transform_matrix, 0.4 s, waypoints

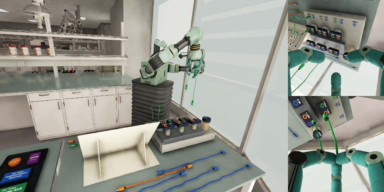R 458 -272 514, 2 31 -95, 0 95 31, 0, tips 0 -7 134, 6 4 133, -6 4 133. L 394 14 420, -5 -54 -84, 7 84 -55, 40, tips 0 28 133, 24 -14 133, -24 -14 133. Base. Camera 674 -1291 658, -48 81 -33, 85 52 4
right matrix: -1.000 -0.003 0.016 0.458 0.002 0.952 0.306 -0.272 -0.017 0.306 -0.952 0.514; gripper: 0.000; thumb: 0.000 -0.007 0.134; index: 0.006 0.004 0.133; middle: -0.006 0.004 0.133
left matrix: -0.996 0.074 -0.045 0.394 0.087 0.835 -0.543 0.014 -0.003 -0.545 -0.838 0.420; gripper: 0.040; thumb: 0.000 0.028 0.133; index: 0.024 -0.014 0.133; middle: -0.024 -0.014 0.133
base: 0.000 0.000 0.000

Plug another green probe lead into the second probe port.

right matrix: -0.997 0.075 0.031 0.392 0.081 0.907 0.414 -0.115 0.003 0.415 -0.910 0.593; gripper: 0.015; thumb: 0.000 0.011 0.118; index: -0.015 -0.009 0.111; middle: 0.016 -0.009 0.111
left matrix: -0.996 0.075 -0.046 0.393 0.088 0.835 -0.543 0.015 -0.002 -0.545 -0.838 0.420; index: 0.025 -0.014 0.132
